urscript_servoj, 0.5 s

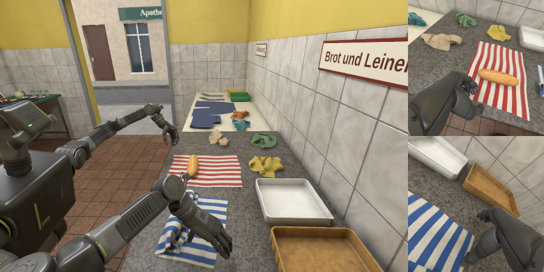R joints 116 28 -98 84 -112 79 -106, 646 -132 64, 0 0 -100, 97 -26 0, 96, tips 15 -12 123, 21 106 124, 4 106 125, -13 107 121, -28 105 102. L joints 6 88 26 94 104 -78 48, 467 465 114, 4 -65 -76, -85 -41 32, 32, tips 15 -23 124, 21 -70 125, 4 -70 125, -13 -71 122, -28 -73 110. Torso joints 168. Base. Camera 635 -550 604, 2 91 -41, 100 -3 -3
servoj([2.0200, 0.4880, -1.7112, 1.4707, -1.9556, 1.3741, -1.8512]) # right
rq_move(0) # right
set_thumb([0.015, -0.012, 0.123]) # right
set_index([0.021, 0.106, 0.124]) # right
set_middle([0.004, 0.106, 0.125]) # right
set_ring([-0.013, 0.107, 0.121]) # right
set_little([-0.028, 0.105, 0.102]) # right
servoj([0.1092, 1.5367, 0.4619, 1.6325, 1.8114, -1.3534, 0.8394]) # left
rq_move(171) # left
set_thumb([0.015, -0.023, 0.124]) # left
set_index([0.021, -0.070, 0.125]) # left
set_middle([0.004, -0.070, 0.125]) # left
set_ring([-0.013, -0.071, 0.122]) # left
set_little([-0.028, -0.073, 0.110]) # left
set_torso([0.168])
set_base([0.000, 0.000, 0.0000])

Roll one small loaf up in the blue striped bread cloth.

servoj([2.0192, 0.4878, -1.7116, 1.4696, -1.9555, 1.3735, -1.8518]) # right
set_thumb([0.015, -0.013, 0.123]) # right
set_middle([0.004, 0.107, 0.125]) # right
set_ring([-0.013, 0.107, 0.122]) # right
servoj([-0.4082, 1.8705, 0.4273, 1.4673, 2.4536, -0.7998, 0.6361]) # left
set_base([0.000, 0.000, 0.0001])
